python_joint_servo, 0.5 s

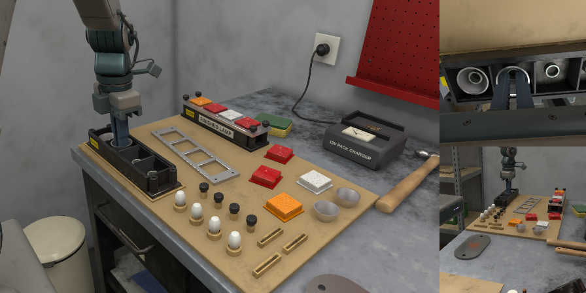R joints -32 27 12 112 -9 42 48, 405 310 55, 0 0 -100, 3 -100 0, 8. Torso joints 541. Base. Camera 110 -321 415, 60 65 -48, 75 -66 5
arm.servo_j([-0.562, 0.468, 0.212, 1.955, -0.151, 0.731, 0.837])
arm.gripper.move(0.008)
torso.move(0.541)
base.move(0.000, 0.000, 0.000)

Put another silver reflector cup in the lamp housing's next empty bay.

arm.servo_j([-0.564, 0.476, 0.210, 1.963, -0.154, 0.715, 0.840])
arm.gripper.move(0.010)
